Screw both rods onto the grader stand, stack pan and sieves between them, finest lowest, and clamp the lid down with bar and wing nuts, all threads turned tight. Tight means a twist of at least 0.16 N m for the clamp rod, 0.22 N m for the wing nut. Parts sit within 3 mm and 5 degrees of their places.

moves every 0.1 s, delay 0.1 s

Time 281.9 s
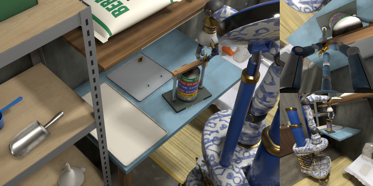C548 R566776548498600503407497536021t500481646i516509647m484509647e630723495

R501501505499546502500
R501501505499546502500
R501501505499546502500
R501501505499546502500
R502502505499546502500
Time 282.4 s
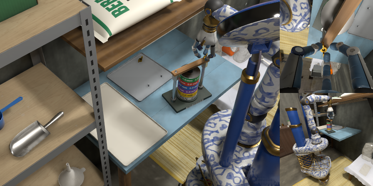C548 R566775550498600503464496593021t500481647i516509647m485511647e627723493

R503502505499546502500t500501500m498498500
R503502504498546502500
R503501504498544502500m497498500
R504501504499537501500
R503501503500529501500
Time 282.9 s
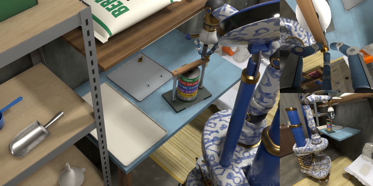C548 R567775551498600503536498593021t500481647i516509647m485510646e626723493

R503502502500525501500m497498501
R503502502499524501500t500502499m497498501
R503501502499524501500m496498501
R503501502499523501500t500503499
R503502501500524501500
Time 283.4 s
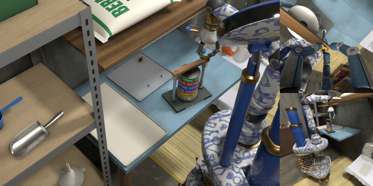C548 R568775552498600503578500562021t500480647i516509647m485510646e625723491

R503502501499524501500
R503501501499524501500m495497501
R503502501499524501500t500505498m494496501e502501499
R503502501500524501500m493495501
R502502501500523501500
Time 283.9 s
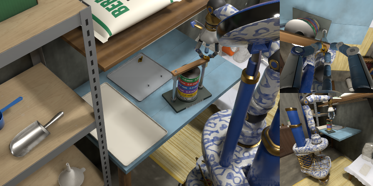C548 R569775552498600503597501523021t500479647i516509647m487512646e625724490

R502502501500518501500t500506498m491494502
R502502501500512500500t500507497m490494502
R501502502500509500500t500508497
R501502502500508500500m488494503
R501501501500499500500t500509497
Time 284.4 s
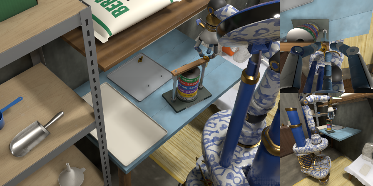C548 R570775552498600503600502498022t500479648i516509647m489512645e625724489

Rt500509496m487493503
Rt500510496m486492502
Rm486492502
Rt500510496m485491502
R501501501500498500500t500508496i502501500m482492502
R501501502500488500500t500501496i507504500m476495501
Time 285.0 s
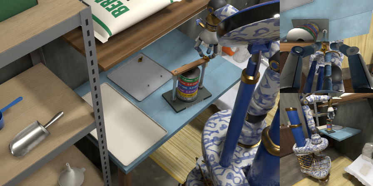C548 R570775552498600503600502502021t500479647i516509647m487512646e625724490

R500500502501477499500t500500496i507504500m474496501
R499496502501471499500t500499497m474497501
R498491501501470499500t500499498m480497500
R498487503502476500500t500496502m502503500
R497487505504481501500t500495503m512503500
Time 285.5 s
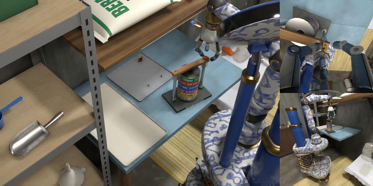C548 R569773552498600504592500539042t500478644i523513647m461507647e625723491

R493497511508475503500m514503500
R488509519512465504500m510503499
R482520524516456504500m506502499
R478528528519452502500
R474537529521451498500
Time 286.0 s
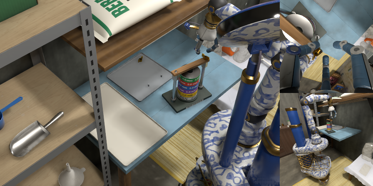C548 R563774559488598517558493581038t500473646i523514647m475513647e627724490

R471544530521453495500
R469548528519456492500
R467550526517457489500
R464550525515457486500
R463547523513456483500
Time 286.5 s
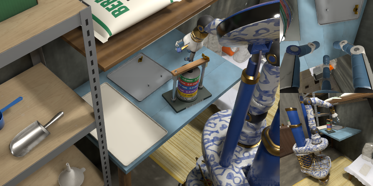C548 R545798575477591534469460586038t500473647i523514647m476513646e618723503

R462541521511454480500
R463534518510452479500
R465528517509450479500
R467521515508450479500
R469516514507450479500
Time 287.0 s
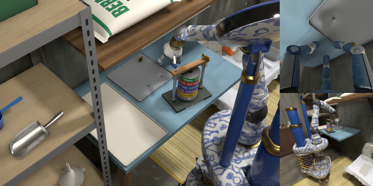C548 R526815584482593532406474522038t500473647i523514647m476513646e598728521

R471513514506449480500
R473509513505449481500
R475507513505449481500
R476506513504449482500
R478504514503448483500
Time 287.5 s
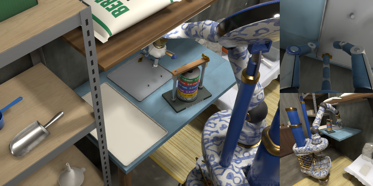C548 R511820590490596527425510435038t500473647i523514647m476513646e586738536

R479503514503448484500e475524518
R480502514503448484500
R480501514502448485500
R483501514501450486500
R486501512500459489500
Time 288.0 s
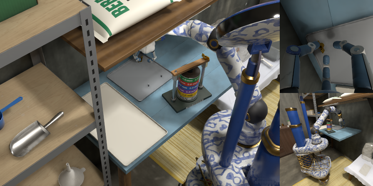C548 R500821597495597522513523403038t500473647i523514647m476513646e577751548

R490501508500470492500
R495501505500484496500
hold
hold
hold
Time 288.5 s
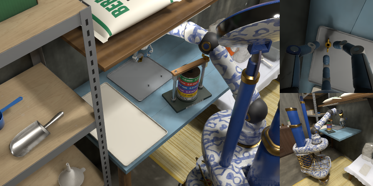C548 R496820600497598520549519415038t500473647i523514647m476513646e573757551

hold
hold
R501502500
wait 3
R499505495500501500500t500505500i496497500m504498500
R496508491500502500500
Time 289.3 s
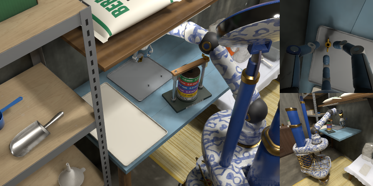C548 R496821599497598520548519415036t500474647i523513647m477513646e573756550

R496510491500502500500t500505500i496497500m504498500
R498510494500502500500t500502499i496498498m503498499
R500509497t500509496i488493494m511494495
R500506500t500501499i498499499m502499499
Rt500506498i493496497m507496497
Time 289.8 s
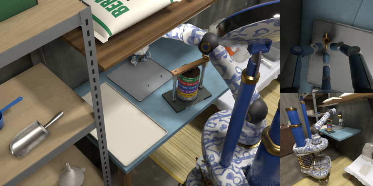C548 R495825595498598521546520413015t500483644i513507643m486508644e572756549

R501503501t500496502i506503503m496502503
R501502501i505503503
hold
Rt500500501i500500501m501500501
Rt500503501i496498500m504498500
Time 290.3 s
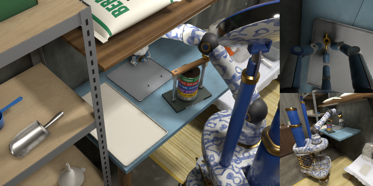C548 R494825595498598521546520413024t500480646i518510647m483510647e572756549

Rt500504501
Rt500505500i496498500m505497500
Rt500506500i496498500m504497500
Rt500506500i496498500m504497500
Rt500505500i496498500m505497500
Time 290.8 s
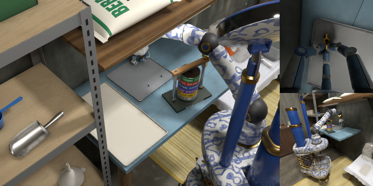C548 R494825595497598521546520413009t500488647i512507647m489506647e572756549

Rt500506500i496497500m505498500
Rt500506500i496497500m505498500
Rt500501499i499499499m502499499
Rt500508495i489493493m510494493
Rt500516490i480488485m519488485
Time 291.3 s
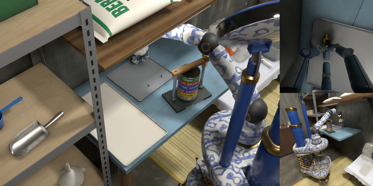C548 R494825595498598521546520413001t500491647i509505647m494504646e572756549

Rm518490487
Rt500514491i482489487m515492489
Ri483489488m515492490
Rt500513492
hold
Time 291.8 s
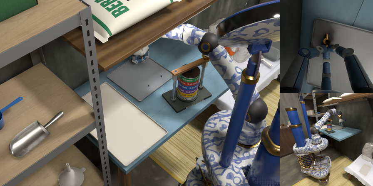C548 R494825595497598521546520413000t500493646i508505646m496503645e572757549

hold
R501500501
R501496501
R501491501i483488487m514492490
R501488501
R502489501
R502494501
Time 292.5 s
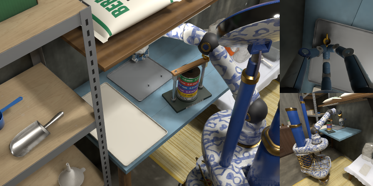C548 R494821596497598521546520413000t500493646i508505646m495503645e572756549

R501498501
hold
hold
R504501486i483487487
R507501470500499500500
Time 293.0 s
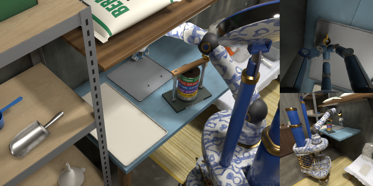C548 R495820595498598521546520413000t500493646i508505646m495503645e573754547

R511498454501498500500t500514491i482486486m515492489
R514498445501498499500t500517490i480485484m518491488
R516495440500498499500t500519488i478484481m520490485
R518492438499498499500i476483480m520489485
R520488439499498499500
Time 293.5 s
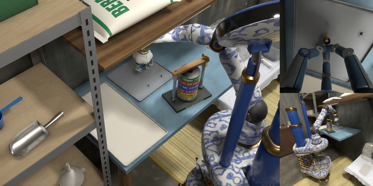C548 R501818568497597523549521415000t500493646i508505646m496503645e583738533

R520485441500498499500
R521481444499498499500
R523477445499497499500
R525474447499497499500
R525471449498497499500
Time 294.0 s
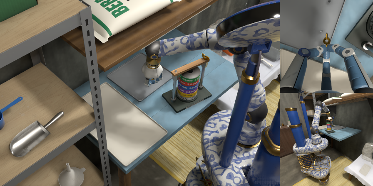C548 R512808538497597524552522418000t500493646i507504646m496502645e597727515

R526467452497495498500
R528463456498494498500
R531460464498492498500
R534457474497490497500
R536454488497488496500t501520487i477482480m519490486
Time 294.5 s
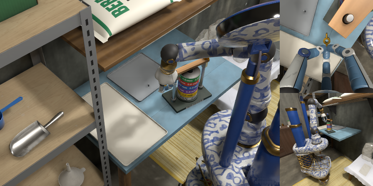C548 R526789515496598521561519423000t500493646i507504646m496502645e615723498

R536454500498487496500
R531461510498487496500
R524471516498489497500
R510486521499494498500
R498497522500497498500
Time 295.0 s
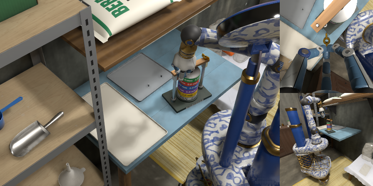C548 R541770516495598517576514437000t500493646i508504646m496502645e624724490

R493504519t501517489i479483482m516492489
R495504514t501514491i483486486m511495493
R498503508t501514491
Rt501514491
Rt501515491i483485486
